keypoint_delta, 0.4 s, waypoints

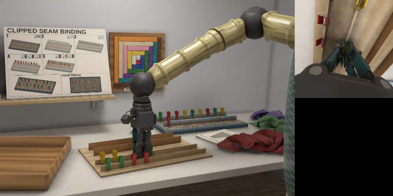R -15 387 1058, 0 100 0, -45 0 89, 11. Base. Camera 1200, 0 19 98, 100 -2 0

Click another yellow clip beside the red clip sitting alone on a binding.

R500483500495500510505500490
